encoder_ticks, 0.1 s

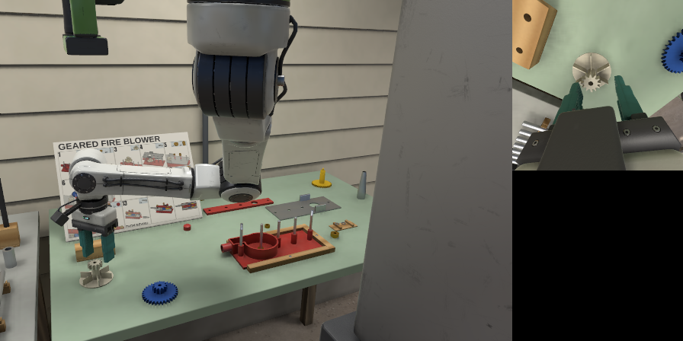R joints 34 47 -101 113 46 -98 126, 720 189 77, 0 0 -100, -72 -69 0, 52. Torso joints 562. Base. Camera -208 242 609, 84 -43 -33, -45 -89 4
2437,2582,895,3328,2572,938,3484,52,562,0,0,2048

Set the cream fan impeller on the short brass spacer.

2409,2586,894,3287,2572,970,3434,52,562,0,0,2048
